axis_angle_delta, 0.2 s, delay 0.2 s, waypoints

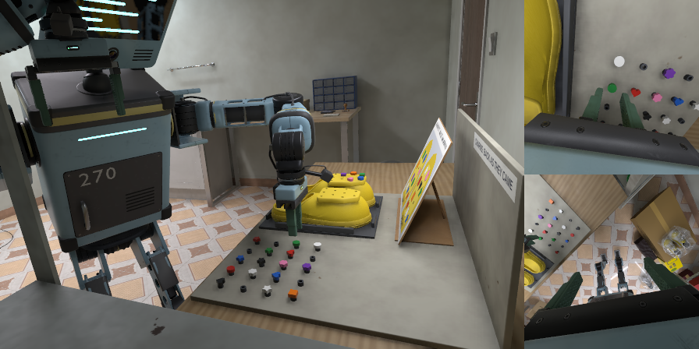R 419 -107 408, 0 0 -100, 0 -100 0, 110. L 506 289 68, 1 0 -100, 48 -88 1, 32. Base. Camera 1091 -239 440, -77 58 -28, 62 78 -10

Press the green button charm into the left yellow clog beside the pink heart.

right position: 0.0 0.0 0.0; rotation: 0.14 0.98 -0.16 0.1
left position: 0.0 0.0 -1.1; rotation: 0.85 -0.18 -0.50 0.6
base: 0.0 0.0 0.0
